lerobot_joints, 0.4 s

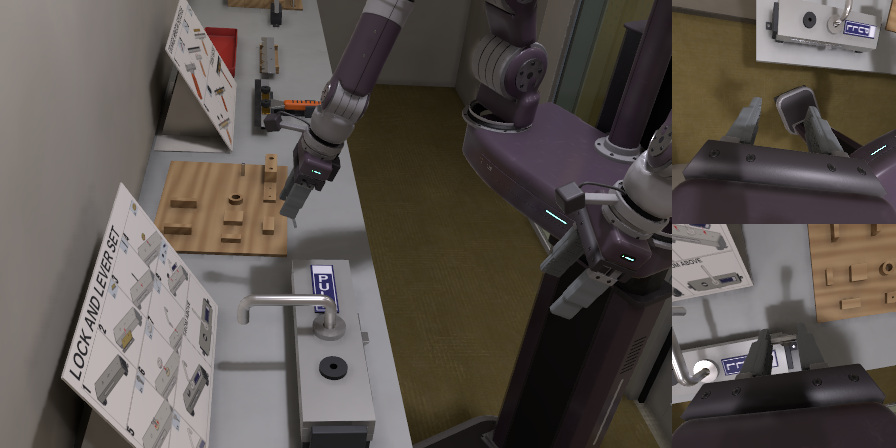R joints 2 16 40 101 113 -13 87, 457 -250 195, 29 -21 -93, -43 -90 7, 35. L joints 28 -3 18 124 31 43 98, 347 254 345, 22 -29 -93, -53 -84 14, 60. Torso joints 855. Base. Camera 969 685 879, -46 -69 -56, -86 50 8
{"right_j1.pos": 2.4, "right_j2.pos": 16.2, "right_j3.pos": 40.0, "right_j4.pos": 101.1, "right_j5.pos": 113.0, "right_j6.pos": -12.6, "right_j7.pos": 87.0, "right_grip.pos": 37, "left_j1.pos": 28.3, "left_j2.pos": -3.5, "left_j3.pos": 17.7, "left_j4.pos": 123.6, "left_j5.pos": 31.1, "left_j6.pos": 43.2, "left_j7.pos": 97.9, "left_grip.pos": 63, "t1.pos": 854.9, "forward.pos": 0.0, "left.pos": 0.0, "turn_left.pos": 0.0}

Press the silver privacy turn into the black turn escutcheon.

{"right_j1.pos": -18.8, "right_j2.pos": 14.6, "right_j3.pos": 42.5, "right_j4.pos": 95.4, "right_j5.pos": 116.5, "right_j6.pos": -24.0, "right_j7.pos": 101.4, "right_grip.pos": 1, "left_j1.pos": 28.3, "left_j2.pos": -3.4, "left_j3.pos": 17.7, "left_j4.pos": 123.6, "left_j5.pos": 31.2, "left_j6.pos": 43.3, "left_j7.pos": 97.8, "left_grip.pos": 63, "t1.pos": 854.9, "forward.pos": 0.0, "left.pos": 0.0, "turn_left.pos": 0.0}
